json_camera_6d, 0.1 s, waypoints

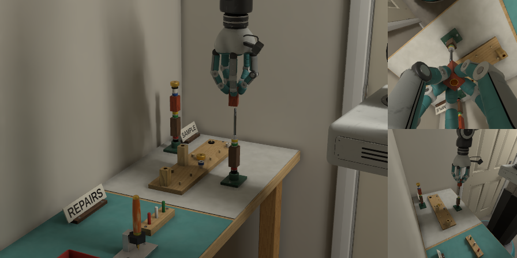R 98 -101 1570, 0 94 33, -90 -15 42, 18, tips 0 -16 147, 18 -6 148, 11 14 146, -11 13 146, -15 -4 146. Camera 683, 0 -94 -34
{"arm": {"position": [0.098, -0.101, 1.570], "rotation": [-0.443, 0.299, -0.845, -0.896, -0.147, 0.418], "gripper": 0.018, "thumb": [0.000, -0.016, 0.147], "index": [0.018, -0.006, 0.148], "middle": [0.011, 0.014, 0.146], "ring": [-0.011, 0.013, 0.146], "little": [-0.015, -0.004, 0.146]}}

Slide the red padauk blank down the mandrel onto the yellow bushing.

{"arm": {"position": [0.100, -0.100, 1.571], "rotation": [-0.483, 0.287, -0.827, -0.876, -0.148, 0.460], "gripper": 0.004, "thumb": [0.000, -0.005, 0.141], "index": [0.001, 0.000, 0.138], "middle": [0.001, 0.002, 0.138], "ring": [0.002, 0.008, 0.141], "little": [-0.003, -0.009, 0.141]}}
